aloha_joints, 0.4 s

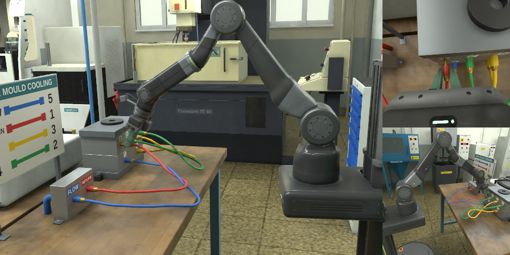R joints 3 47 76 -3 30 5, 715 -108 133, 45 -5 -89, -11 -99 0, 17. Torso joints 519. Base. Camera 278 1255 527, 14 -96 -23, -99 -14 -3
[0.058, 0.824, 1.321, -0.044, 0.529, 0.085, 0.15, 0.519, 0.000, 0.000, 0.000]

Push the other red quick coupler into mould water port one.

[0.059, 0.843, 1.283, -0.041, 0.551, 0.081, 0.00, 0.519, 0.000, 0.000, 0.000]
